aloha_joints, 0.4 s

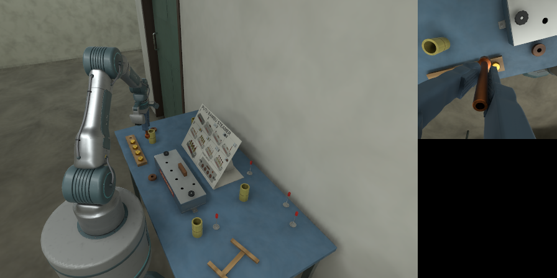R joints -58 38 94 0 47 -90, 341 504 217, 0 1 -100, -53 -85 -1, 13. Torso joints 271. Base. Camera 87 -681 1009, 39 70 -60, 88 -47 1
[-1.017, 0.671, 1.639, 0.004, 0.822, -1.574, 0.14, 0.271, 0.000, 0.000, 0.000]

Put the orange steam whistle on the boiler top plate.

[-0.877, 0.552, 1.865, -0.003, 0.720, -1.848, 0.00, 0.271, 0.000, 0.000, 0.000]
